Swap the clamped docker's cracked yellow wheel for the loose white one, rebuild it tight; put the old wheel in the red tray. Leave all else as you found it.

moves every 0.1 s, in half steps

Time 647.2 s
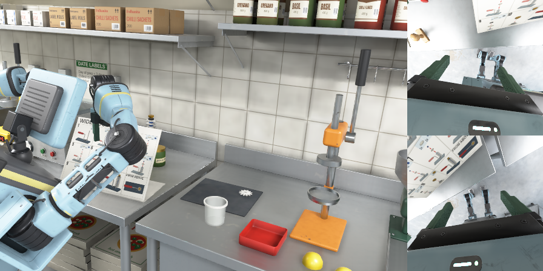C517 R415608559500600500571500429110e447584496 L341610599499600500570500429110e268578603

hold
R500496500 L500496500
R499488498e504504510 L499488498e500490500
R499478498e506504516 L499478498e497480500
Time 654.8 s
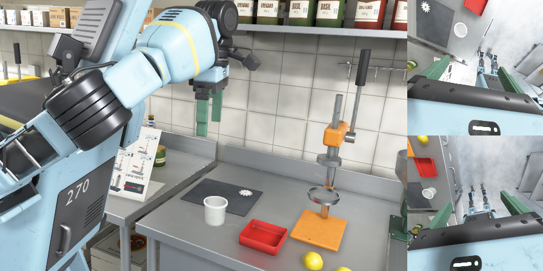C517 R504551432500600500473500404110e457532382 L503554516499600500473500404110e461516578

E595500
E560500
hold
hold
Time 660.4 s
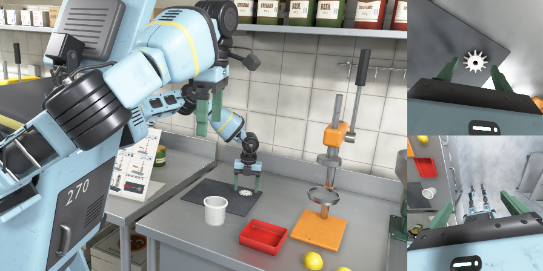C517 R504551432500600500473500404110e457532382 L553666594500600500598500481074e488569590

L500516500
L500514500
L500508500
L500504500
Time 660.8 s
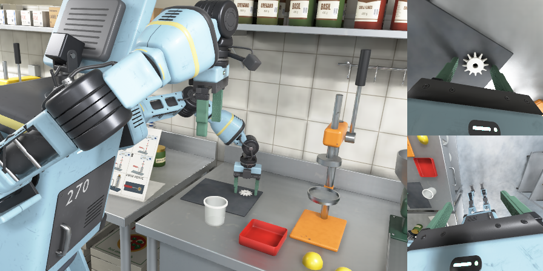C517 R504551432500600500473500404110e457532382 L553669594500600500598500481074e489570589

hold
hold
L500500500500500500460
L500500500500500500460
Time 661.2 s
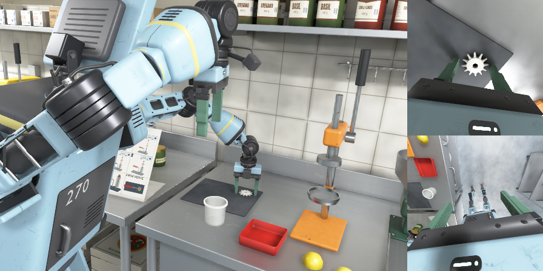C517 R504551432500600500473500404110e457532382 L553669594500600500598500481063e489571589

L500500500500500500460
L500500500500500500460
L500500500500500500490
L500500500500500500490
L500500500500500500490
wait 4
L500488500
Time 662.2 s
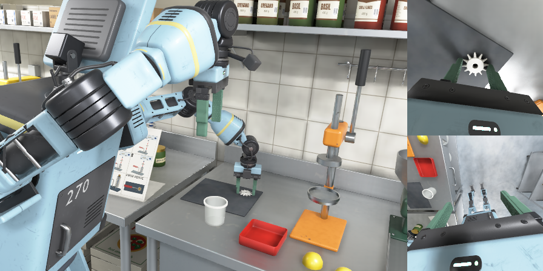C517 R504551432500600500473500404110e457532382 L553669594500600500598500481056e489571589

L499476498
L498462497
L498454494
L498460489
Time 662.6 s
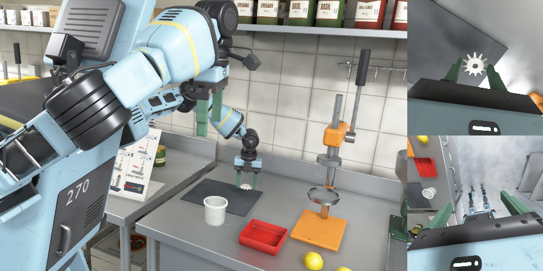C517 R504551432500600500473500404110e457532382 L553660593501600500598499481056e486566591

L497474488499500503500
L497488492
hold
hold
hold
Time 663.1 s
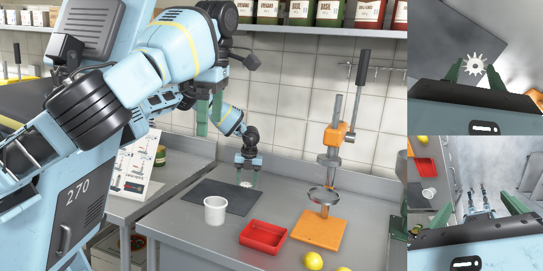C517 R504551432500600500473500404110e457532382 L552658591499600500598501481056e485564591

B497501499
B490504497
B480508493
B469513490
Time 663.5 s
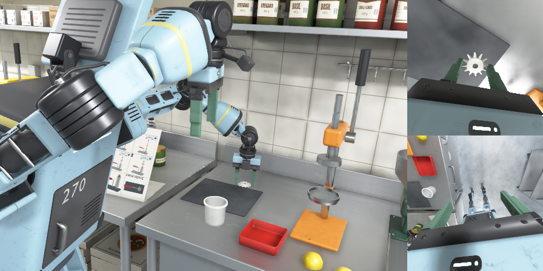C517 R500552434499600500472500404110e453532384 L549658593499600500598501479056e483564593

L493498505499500498500 B460517486
B452520483
B446523481
B443525480
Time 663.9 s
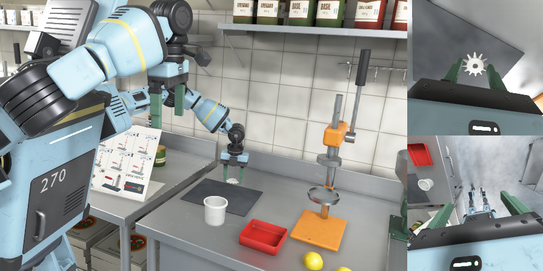C517 R479552444500600500467500406110e432532395 L537658600500600500597500474056e472564603

B440526479
B439526479
B441525480
B445524480
